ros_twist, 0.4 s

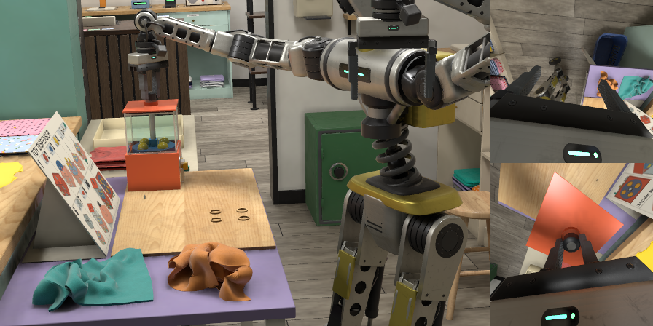R 351 -658 276, 0 0 -100, 95 32 0, 31. L 340 420 444, 0 0 -100, 84 -54 0, 110. Base. Camera 1163 1461 697, -45 -85 -27, -88 47 -4

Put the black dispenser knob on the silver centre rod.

right_twist: {linear: {x: 0.003, y: -0.002, z: -0.010}, angular: {x: 0.00, y: 0.00, z: 0.00}}
right_gripper: {position: 0.000}
left_twist: {linear: {x: 0.000, y: 0.000, z: 0.000}, angular: {x: 0.00, y: 0.00, z: 0.00}}
left_gripper: {position: 0.110}
cmd_vel: {linear: {x: 0.000, y: 0.000}, angular: {z: 0.000}}
